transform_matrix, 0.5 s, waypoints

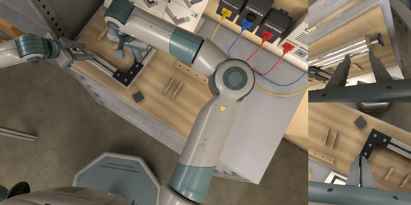R 607 -75 1008, -2 -13 -99, 17 98 -14, 4. L 641 147 914, 40 -40 -83, 70 71 0, 50. Base. Camera 240 -182 1867, 24 2 -97, 15 -99 1
right matrix: -0.984 0.175 -0.018 0.607 0.176 0.975 -0.135 -0.075 -0.006 -0.136 -0.991 1.008; gripper: 0.004
left matrix: -0.588 0.704 0.400 0.641 0.582 0.711 -0.395 0.147 -0.562 0.000 -0.827 0.914; gripper: 0.050
base: 0.000 0.000 0.000

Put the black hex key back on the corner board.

right matrix: -0.491 -0.838 0.239 0.597 -0.871 0.470 -0.143 -0.094 0.007 -0.278 -0.961 1.009; gripper: 0.000
left matrix: -0.581 0.713 0.392 0.634 0.591 0.701 -0.400 0.149 -0.560 -0.001 -0.829 0.924
